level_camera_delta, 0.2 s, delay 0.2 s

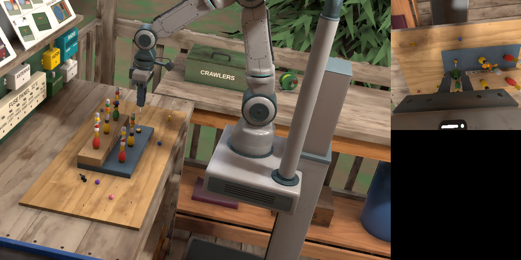R -88 708 1446, 0 100 0, -16 0 -99, 23. Base. Camera 865, 7 48 87, 99 -14 0

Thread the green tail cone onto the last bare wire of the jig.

R500563500500500500477 B500500500
